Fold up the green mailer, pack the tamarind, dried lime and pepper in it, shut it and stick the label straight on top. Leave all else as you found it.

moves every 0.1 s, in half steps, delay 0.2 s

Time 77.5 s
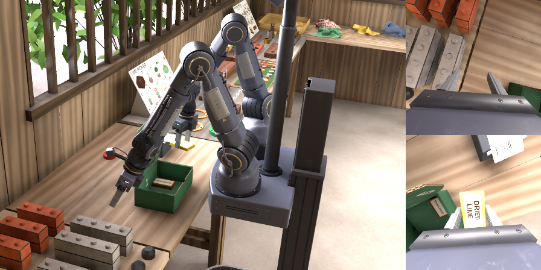C525 R489726709491599507555499583054e534601694 L440725604457590505512500599066e502602600

R466500393498484500500
R467500397498484500500
R467500397500482500500
R467500397500482500500e498528441
R469500396498482500500e497530445
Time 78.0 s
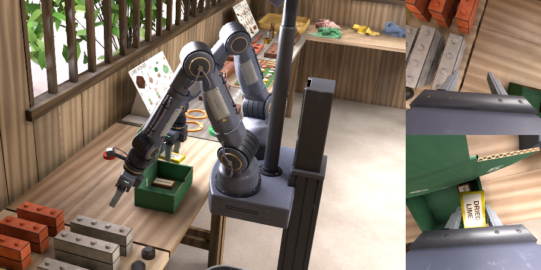C525 R480727681490599505542499591054e534606678 L440725604457590505512500599066e502602600

R468500394498482500500
R467500397498484500500
R473514418498488500500
R488538460
R498542492500498502500
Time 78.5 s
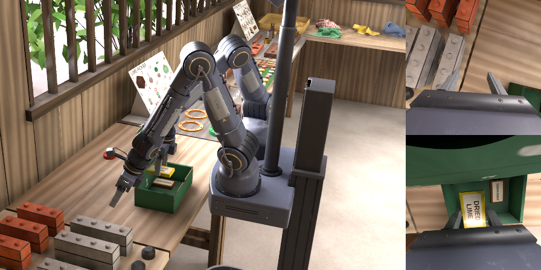C525 R472728655490599503528500596054e532615665 L440725604457590505512500599066e502602600

R503522504
hold
hold
hold
hold
